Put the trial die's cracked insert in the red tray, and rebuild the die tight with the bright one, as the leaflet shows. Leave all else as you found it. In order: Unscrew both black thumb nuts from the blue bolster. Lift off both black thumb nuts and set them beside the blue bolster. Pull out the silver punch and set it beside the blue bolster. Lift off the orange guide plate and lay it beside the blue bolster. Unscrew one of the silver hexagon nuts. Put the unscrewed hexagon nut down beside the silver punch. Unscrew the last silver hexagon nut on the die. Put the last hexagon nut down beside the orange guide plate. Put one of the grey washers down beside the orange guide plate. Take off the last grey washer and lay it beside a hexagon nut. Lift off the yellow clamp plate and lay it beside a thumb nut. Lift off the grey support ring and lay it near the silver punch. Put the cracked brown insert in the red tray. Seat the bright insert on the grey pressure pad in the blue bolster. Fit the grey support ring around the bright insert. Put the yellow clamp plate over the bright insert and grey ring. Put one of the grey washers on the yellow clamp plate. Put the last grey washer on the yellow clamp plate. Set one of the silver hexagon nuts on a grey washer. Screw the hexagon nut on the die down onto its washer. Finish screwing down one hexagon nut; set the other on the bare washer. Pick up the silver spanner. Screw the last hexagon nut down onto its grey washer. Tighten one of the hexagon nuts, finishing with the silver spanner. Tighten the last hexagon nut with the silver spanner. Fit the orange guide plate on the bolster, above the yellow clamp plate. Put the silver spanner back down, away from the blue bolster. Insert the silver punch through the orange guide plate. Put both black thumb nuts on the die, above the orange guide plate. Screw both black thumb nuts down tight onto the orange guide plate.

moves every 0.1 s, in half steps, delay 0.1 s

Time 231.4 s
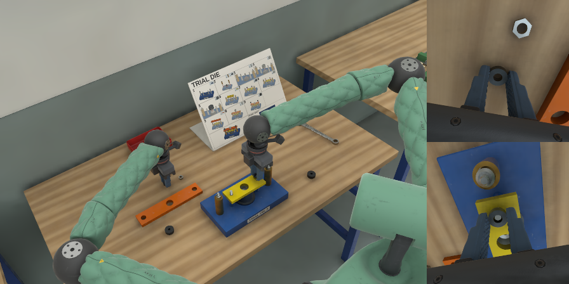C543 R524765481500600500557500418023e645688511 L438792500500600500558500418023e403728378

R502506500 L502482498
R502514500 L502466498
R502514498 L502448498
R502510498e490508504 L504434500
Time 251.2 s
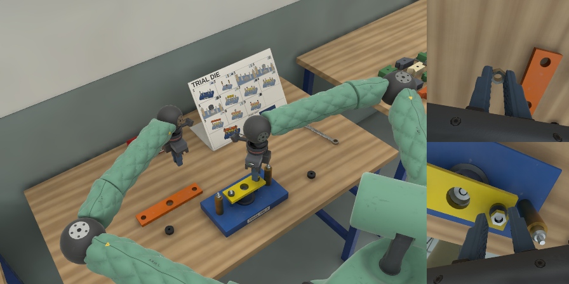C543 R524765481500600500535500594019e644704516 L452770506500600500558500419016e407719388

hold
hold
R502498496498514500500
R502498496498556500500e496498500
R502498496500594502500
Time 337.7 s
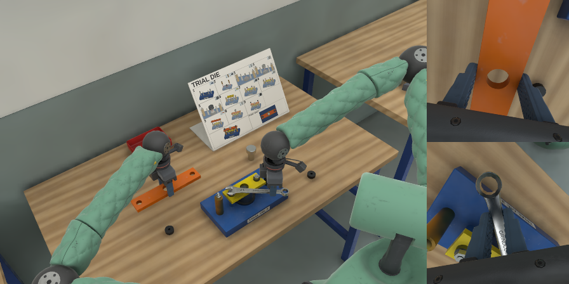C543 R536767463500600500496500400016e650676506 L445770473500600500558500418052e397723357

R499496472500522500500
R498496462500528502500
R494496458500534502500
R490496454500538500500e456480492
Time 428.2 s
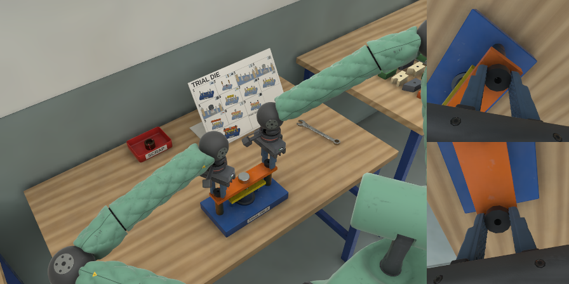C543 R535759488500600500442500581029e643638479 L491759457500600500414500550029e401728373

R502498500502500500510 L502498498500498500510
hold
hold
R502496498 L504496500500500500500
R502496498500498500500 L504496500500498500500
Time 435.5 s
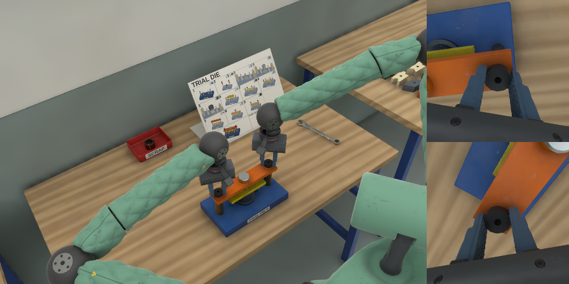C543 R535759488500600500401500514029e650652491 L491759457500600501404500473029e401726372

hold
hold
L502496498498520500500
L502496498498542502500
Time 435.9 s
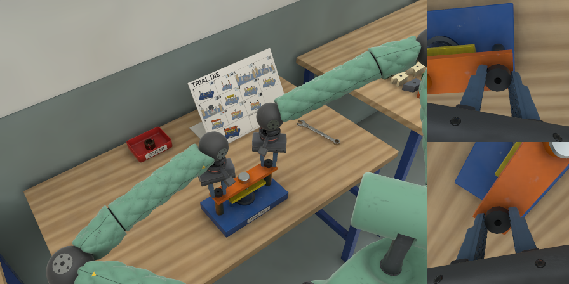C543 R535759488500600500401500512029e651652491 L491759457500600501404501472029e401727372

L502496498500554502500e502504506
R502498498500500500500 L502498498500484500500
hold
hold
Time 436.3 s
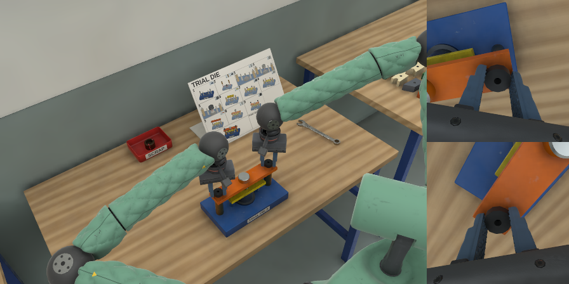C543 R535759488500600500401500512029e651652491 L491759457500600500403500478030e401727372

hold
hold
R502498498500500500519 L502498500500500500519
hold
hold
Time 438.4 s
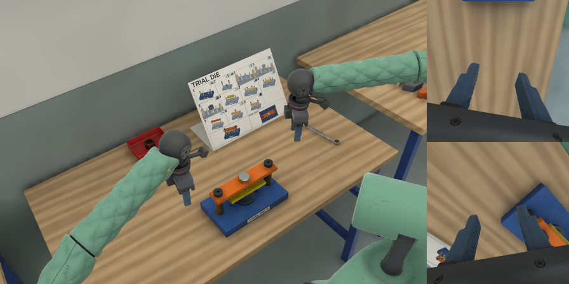C543 R560741506500600500505500400048e686676498 L466741439500600501539500408048e396717340

hold
R502498498500500500500
hold
hold
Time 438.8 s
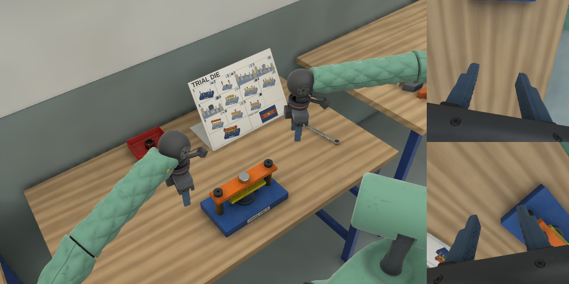C543 R560741506500600500506500400048e686676498 L465741439500600500540500408048e396717339

hold
hold
hold
hold
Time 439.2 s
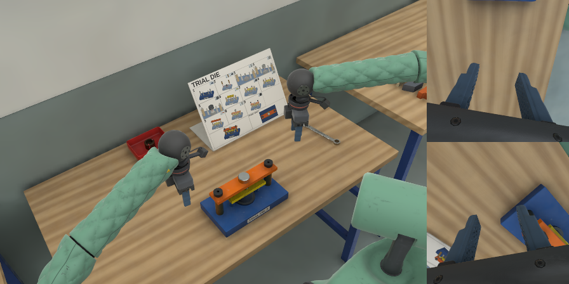C543 R560741506500600500505500400048e686676498 L465741439500600500540500408048e396717339

hold
hold
hold
hold
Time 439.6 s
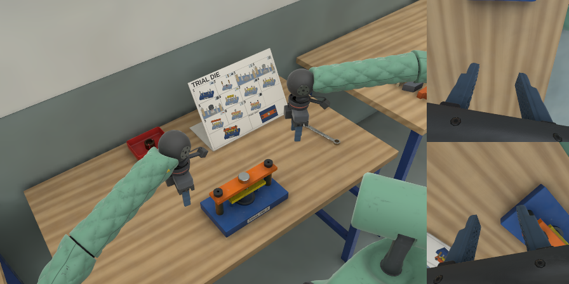C543 R560741506500600500505500400048e686676498 L465741439500600500540500408048e396717339

done
